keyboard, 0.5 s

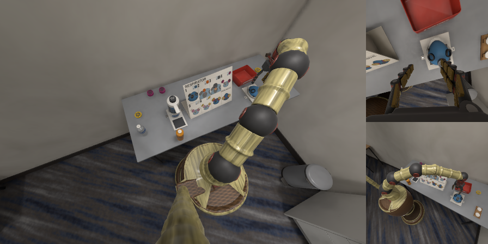R 594 743 689, 1 100 1, 99 -1 16, 81. Base. Camera 936, 0 91 41, 100 0 0

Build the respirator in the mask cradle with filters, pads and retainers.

> a110 r73 w17 q20 x1
